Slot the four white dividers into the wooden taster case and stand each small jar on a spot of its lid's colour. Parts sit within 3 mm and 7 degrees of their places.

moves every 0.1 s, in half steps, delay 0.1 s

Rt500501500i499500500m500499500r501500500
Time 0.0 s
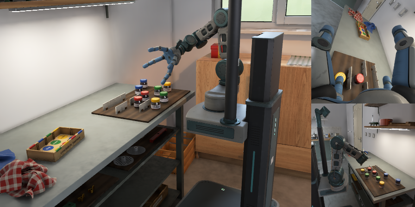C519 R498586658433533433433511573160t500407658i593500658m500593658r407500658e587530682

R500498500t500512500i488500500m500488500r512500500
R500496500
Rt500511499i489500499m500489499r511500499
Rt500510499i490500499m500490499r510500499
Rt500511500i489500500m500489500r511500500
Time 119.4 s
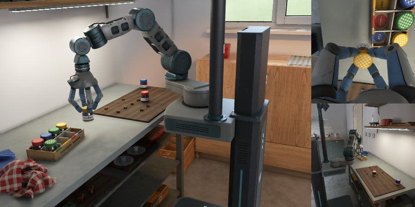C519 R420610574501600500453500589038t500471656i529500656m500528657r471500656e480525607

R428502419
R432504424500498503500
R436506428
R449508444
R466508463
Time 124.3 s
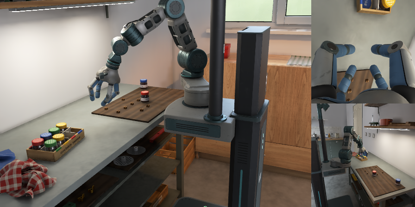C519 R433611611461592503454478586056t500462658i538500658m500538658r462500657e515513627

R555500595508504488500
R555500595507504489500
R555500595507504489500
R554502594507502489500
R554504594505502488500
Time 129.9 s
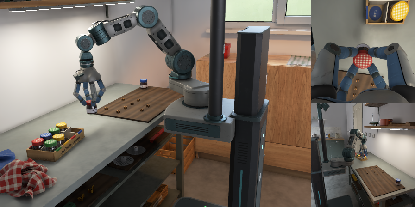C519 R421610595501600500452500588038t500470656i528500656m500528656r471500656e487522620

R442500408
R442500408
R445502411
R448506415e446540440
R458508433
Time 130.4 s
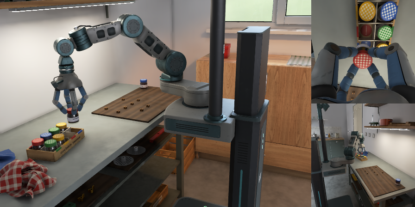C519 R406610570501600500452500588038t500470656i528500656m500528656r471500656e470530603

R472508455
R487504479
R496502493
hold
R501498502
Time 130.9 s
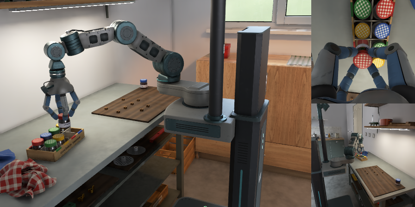C519 R401612561500600500452500587038t500470656i528500656m500528656r471500656e463535595

R501500502
R501514502
R501530502
R501542502
R503548500
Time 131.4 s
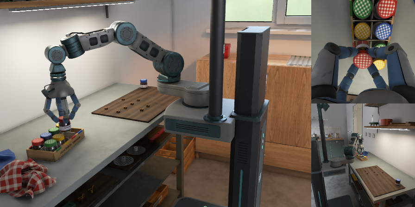C519 R401616561500600500452500587038t500470656i528500656m500528656r471500656e463536595

R503552500
R500548500
R500538500
R500526500t500510497i484499494m500484494r516499494
R501514502t500503499i495500498m500494498r505500498
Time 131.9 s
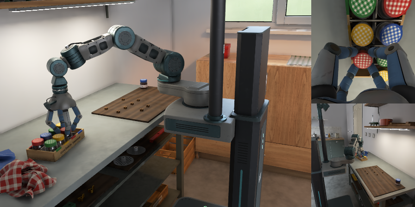C519 R401629561500600500452500587038t500470656i528500656m500528656r471500656e461540594

Rt500499500i501500500m500501500r499500500
Rt500497500i503500500m500503500r497500500
R500502500t500497500i503500500r497500500
hold
Ri502500500m500502500r499500500
Rt500499500i502500500m500504500r498500500
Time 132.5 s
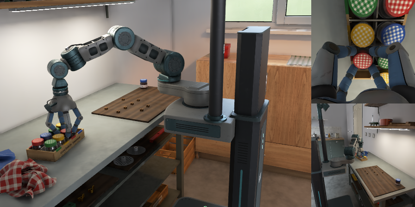C519 R401630562500600500452500587046t500466657i532500656m500531657r467500656e461541594

Rt500499501i503500501r498500501
Rt500498501m500504501r497500501
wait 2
R500476500i501500500m500501500
R501452504500500503500t500498500i503500500m500502500r497500500
R508432522498506507500m500502500e535466528
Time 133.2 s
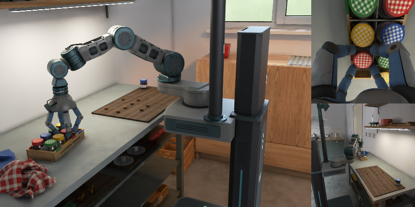C519 R401628562500600500452500587052t500464658i535500657m500536658r465500657e461540594

R519426544495514512500t500498500m500502500e556452550
R526444564493522519500e576446564
R532472575492526525500e586450566
R534490579494526526500e587456562
R535492584494526526500e588462559
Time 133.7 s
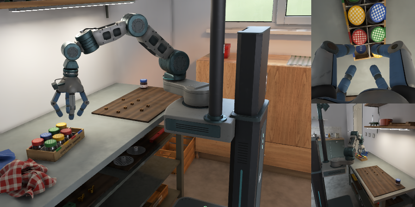C519 R406614574485599496465499594057t500462658i538500657m500538658r462500657e477528607

R536492585495526525500e587468552
R537492589497528524500
R539492595498530523500
R542496601497532518500
R542496604496534514500
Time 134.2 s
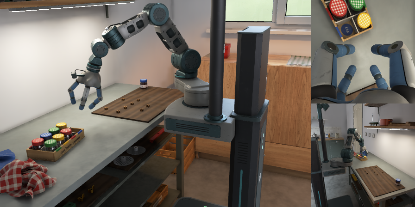C519 R414612598461592499490497600057t500462658i538500657m500538658r462500657e500519621

R540496605498536510500
R540498602497536505500
R540500602496536501500
R538500607494536500500
R537500605493536501500
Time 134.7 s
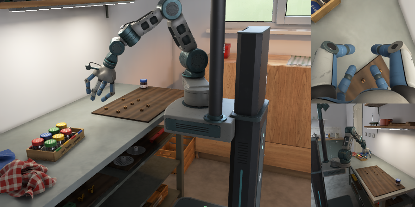C519 R425611626455589509523502597057t500462658i538500657m500538658r462500657e514515631

R539500604494536502500
R540500602494536502500
R539500604494538502500
R540500605494538502500e527506522
R540500605495536504500
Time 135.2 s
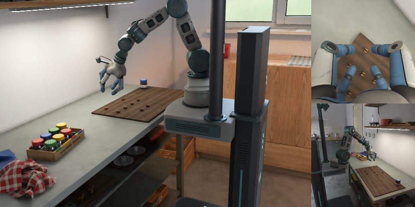C519 R435611655458589518554508584057t500462658i538500657m500538658r462500657e522513638

R540500602497536505500
R537500602497536505500
R539500604495536504500
R542500604495538504500
R539500604497538505500
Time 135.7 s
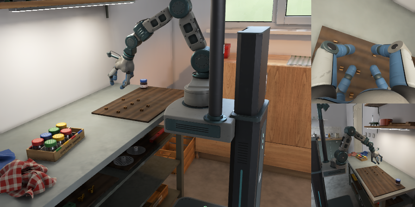C519 R446611683462588528578514560057t500462658i538500657m500538658r462500657e527514644

R539500604497538505500
R539502604497538505500
R539504604494538502500
R536506601493536498500e487524543
R533508598490536498500
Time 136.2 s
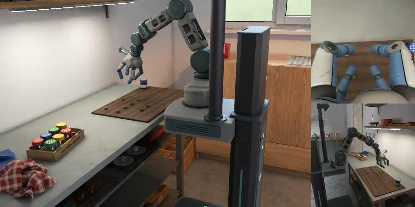C519 R456611712470589536594520528057t500462658i538500657m500538658r462500657e527517653

R535510594487536498500
R533512591485534495500
R529514586482532494500
R529514583479530494500
R529516583478530495500
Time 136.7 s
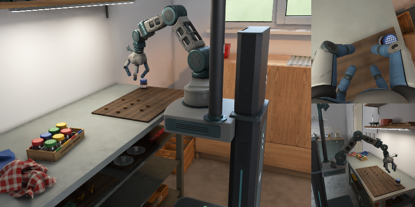C519 R465614736485594530598517494057t500462658i538500657m500538658r462500657e520525668

R529516583478530495500
R526516580479528497500
R522512563486522499500
R516508544490516501500
R510502523
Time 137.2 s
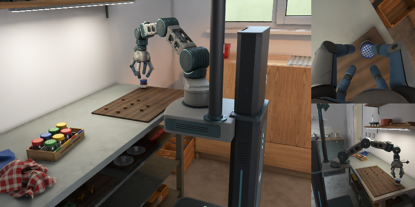C519 R473619757495599513594510467057t500462658i538500657m500538658r462500657e512542687

hold
hold
hold
R503516500500502497500
R504534499t500506500i494500500m500494500r505500500e501514502
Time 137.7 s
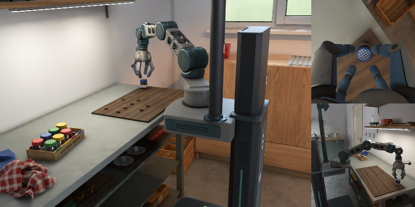C519 R474619759495599511593509464057t500462658i538500657m500538658r462500657e512545689

R504542499t500511500i489500500m500488500r511500500
R503536500m500489500r511500500
R500522500t500504499i494500498m500493498r506500499
R497508500t500506498i491500497m500491497r508500497
Rt500506497i491500496m500489495r509500496
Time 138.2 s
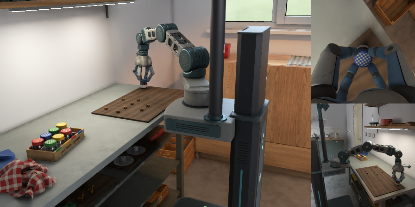C519 R475627759496599512592508463040t500471658i529500657m500529658r470500657e512548690

Rt500507497i490500496r510500496
Rt500508497i490500496m500488495r511500496
Ri489500496m500487495r512500496
R499502498t500509497i487500495m500486494r513500495
R499484496m500484493r514500494
R496460493t500510496i485500494m500483493r515500494
R490432477500496500500t500509496m500483492r517500493
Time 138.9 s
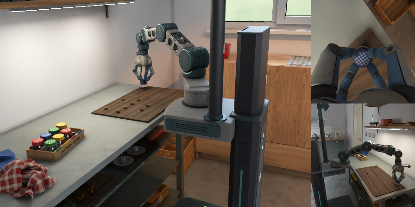C519 R474625759496599512592508463030t500475656i524500655m500525656r474500656e512547690

R484420456500494500500t500507497m500488495r511500495
R474434430500490500500t500508497i488500495r512500495
R466460411500488500500t500509497i486500494m500485494r514500494e511446446
R461482402500486500500t500511495i484500492m500483492r517500492
R462494401497486500500i483500492
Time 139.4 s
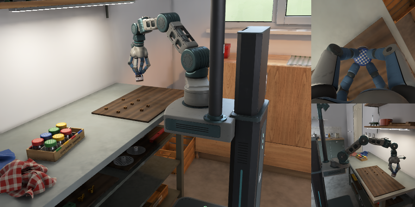C519 R468610742495599512595509471030t500475656i524500655m500524655r475500655e514534679

R460498398497486500500t500510495i484500492r516500493
R460500398499486498500t500510496i485500493m500485493r515500494
R463498398500486500500t500509496m500486494r514500494
R461498399498486501500i486500493
R461500399497486500500r513500494
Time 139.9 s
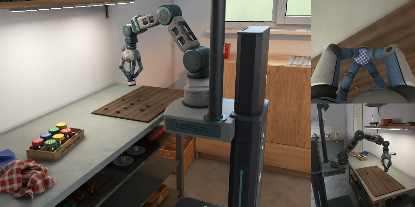C519 R458610715493599511598509483030t500475656i524500656m500524656r475500655e515524665

R460500398499486498500m500487494e496490459
R460500398500486500500e496490459
R463498398498486501500
R461500399497484500500t500508496i487500494r513500495
R460500400499486498500
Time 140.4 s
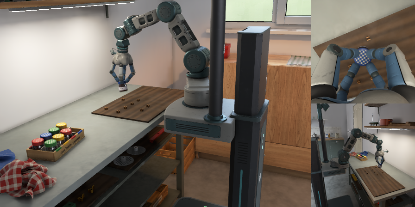C519 R448610687492599510600509496030t500475656i524500655m500524656r475500655e514519653

R461498399500486500500
R460498398500486500500
R460500398498486501500t500509496i486499493m501486494r514499494
R461500399497486500500
R461500399499486498500
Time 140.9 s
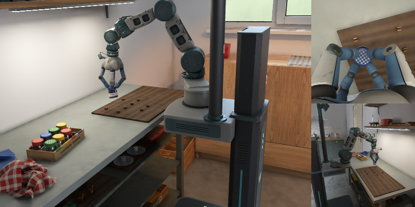C519 R437610660490599508599509509030t500475656i524500655m500524656r475500656e509517643

R461500399500484500500e471506467
R460500398500484500500e473508465
R462498401498486501500e469510466
R461498399498486501500
R461500399500486500500
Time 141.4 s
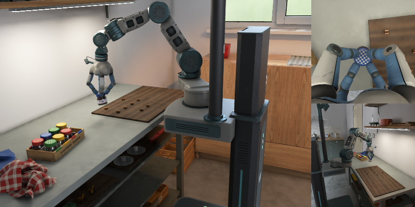C519 R427610633490599506597509523030t500475656i524500655m500524656r475500656e501518634

R460500398500486500500
R460500398500486500500
R461498399498486501500
R461498399498486501500
R461500399500486500500
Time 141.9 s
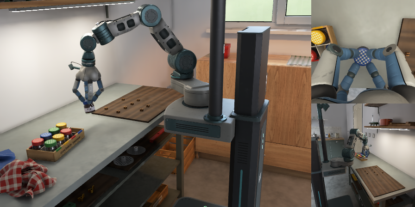C519 R416610605489599505593509535030t500475656i524500655m500524656r475500656e490521622

R461502399500486500500
R461504402498486501500
R465508409498486501500e456530448
R473510428500488500500
R481508450i485499493m501486494r514499494
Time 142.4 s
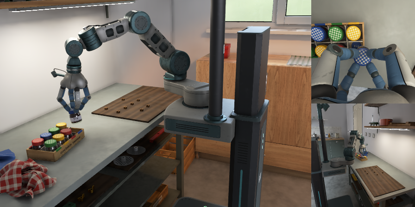C519 R407612579489599503588508547030t500475656i524500655m500524656r475500656e478527608

R490502477498498501500
R498500494
Ri485499493m501486494r514499494
Ri485499493m501486494r514499494
R502500499501498502500i485499493m501486494r514499494
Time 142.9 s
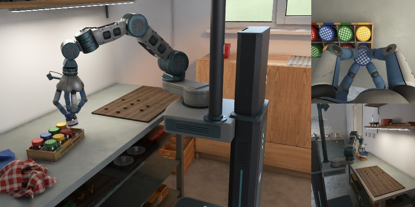C519 R405613574489599503587509548030t500475656i524500656m500524656r475500656e475529604

R503502500501500504500i485499493m501486494r513499494
R504504502502500509500i486499493m501486494r513499494
R505506503502500509500i486499493m501486494r513499494
R506506500501500510500i486499493m501486494r513499494
R504506499502500511500i485499493m501486494r513499495
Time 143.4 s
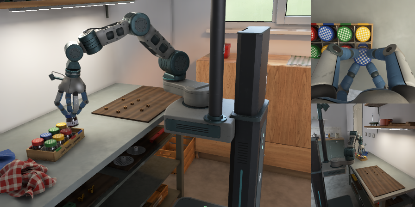C519 R406614575483598504586513549030t500475656i524500656m500524656r475500656e477528604

R506506500503500510500i485499493m501486494r513498495
R506506498503500510500i485498493m501486494r513498495
R506506498501500510500i485498493m501486494r513498494
R506506500501500510500i486498493m501486494r513498494
R504504502502500509500i486498493m501486494r513498494
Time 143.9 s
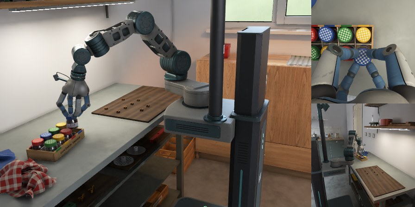C519 R407616574473596506585520549030t500475656i524500656m500524656r475500656e481527604

Ri486498493m501486494r513498495
Ri486498493m501486494r513498495
Ri485498493m501486494r513498495
R502500499i486498493m501486494r513498494
Ri486498493m502486494r513498494
Ri486498493m502487494r513498494
R500506500i486498493m502487494r513498495
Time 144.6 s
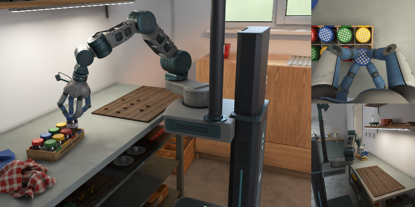C519 R407616574471595507584522549030t500475656i524500656m500524656r475500656e483526603

R500518500498500501500i486498493m502486494r513498495
R500532500i485498493m502486494r513498495e497518497
R502542499i486498493m502486494r513498495e500534497
R500542500i486498493m502487494r513498494e497538497
R501532502i486498493m502487494r513498494e497532497
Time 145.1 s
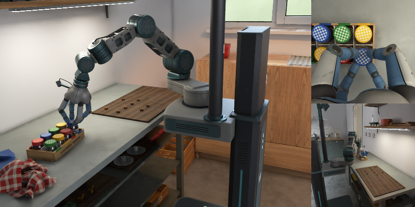C519 R407624574470595506584523549030t500475656i524500656m500524656r475500656e482530603

R500520500t500504498i493499496m501493497r507499497e499518498
Rt500499500i499500500m500499500r500500501e499506498
Rt500498500i502500500m500502500r498500500
R501502502t500496500i504500500m500504500r496500500
Rt500493501i509500501m500509501r492500500
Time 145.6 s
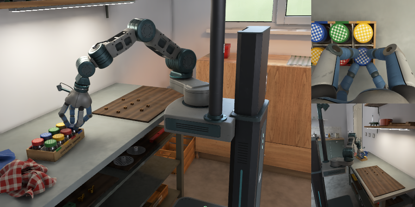C519 R407627574470595506584523549032t500474656i524500655m500525656r473500656e482535603

Rt500492501i512500502m500509501r492500501
Rt500494501i510500502m500507501
Ri505500501m500504501
Rt500498501
Rm500502500
Rm500501500r499500500
hold
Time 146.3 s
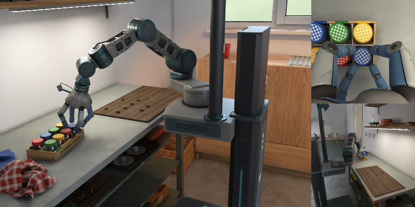C519 R407628574470595506584523549053t500464658i536500657m500536657r465500657e482535603

hold
R500480500
R500460500
R503434500498502501500
R508416501495502504500t500494500i506500500m500506500r494500500
R520408502492500509500t500482500i518500500m500518500r482500500
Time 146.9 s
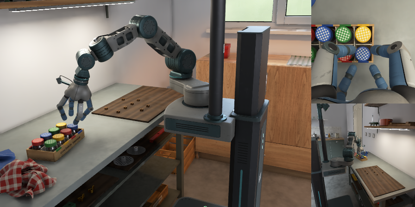C519 R407617574469595505584524548053t500464658i536500657m500536657r464500657e484531604

R529408507490500513500i518500500m500518500r482500500
R535410507489502518500t500488500r487500500
R535418507489502518500e578474536
R529438504490502513500e566492525
R521458503492502509500e547498515
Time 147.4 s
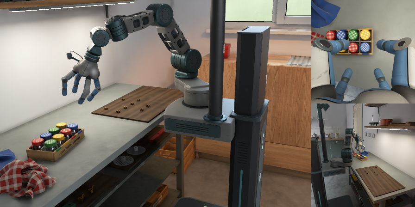C519 R415594576456590497580541545089t500446658i554500657m500554657r446500657e502520613

R508480501495500504500e525500508
Re507502502
hold
hold
hold
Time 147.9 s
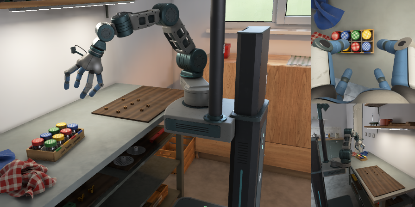C519 R417590576454588494579544543089t500446658i554500657m500554657r446500657e508520615

hold
hold
hold
hold
hold
